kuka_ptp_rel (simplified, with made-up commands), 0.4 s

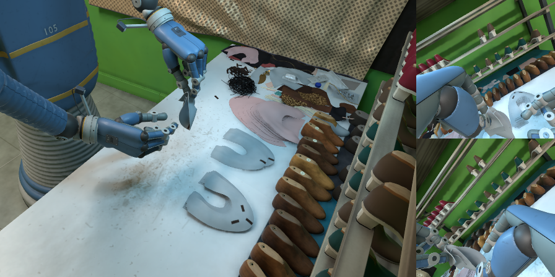R joints 108 23 24 117 -40 67 56, 678 -27 200, 29 94 -17, 96 -29 0, 15, tips 26 46 198, 28 104 200, 11 70 120, -18 65 106. L joints 151 -12 16 123 22 29 -5, 692 73 280, 30 -8 -95, -95 3 -30, 0, tips 26 -71 195, 29 -96 198, 11 -72 101, -19 -68 90. Torso joints 214. Camera 1125 -634 916, -30 63 -72, 85 52 11

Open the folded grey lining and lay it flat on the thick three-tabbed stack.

R: PTP_REL {A1 -1.36, A2 -3.06, A3 2.43, A4 -1.42, A5 3.28, A6 0.34, A7 -1.24}
R: GRIP(14.6)
L: GRIP(0.1)
